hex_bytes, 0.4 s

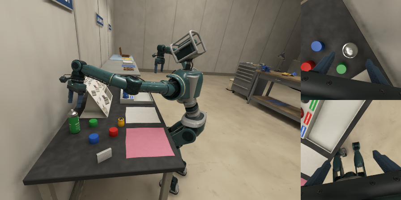R 103 264 1324, 0 100 0, 53 0 85, 110. L -397 358 699, -15 96 -22, -81 0 58, 80. Base. Camera 541, 3 40 92, 100 -8 0

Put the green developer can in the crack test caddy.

8008008008008008000007E17EBA0A800800800455800800800
